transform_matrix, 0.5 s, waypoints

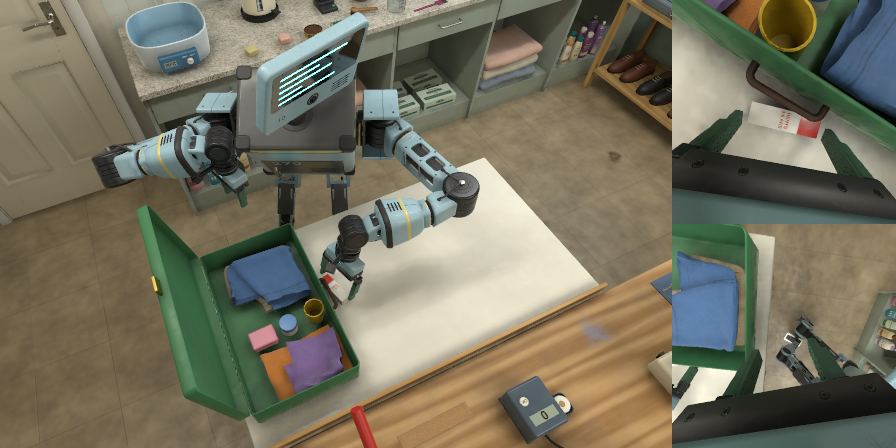R 306 -177 204, 1 0 -100, -69 -73 0, 64. L 499 122 41, 21 -22 -95, -71 -70 0, 110. Base. Camera 1145 171 1240, -58 -4 -81, -3 100 -3
right matrix: 0.728 -0.685 0.006 0.306 -0.685 -0.728 0.000 -0.177 0.004 -0.004 -1.000 0.204; gripper: 0.064
left matrix: 0.668 -0.713 0.214 0.499 -0.678 -0.701 -0.220 0.122 0.306 0.002 -0.952 0.041; gripper: 0.110
base: 0.000 0.000 0.000

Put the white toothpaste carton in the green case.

right matrix: 0.728 -0.685 0.006 0.306 -0.685 -0.728 0.001 -0.177 0.004 -0.005 -1.000 0.204
left matrix: 0.667 -0.713 0.216 0.504 -0.678 -0.702 -0.221 0.117 0.309 0.001 -0.951 0.018
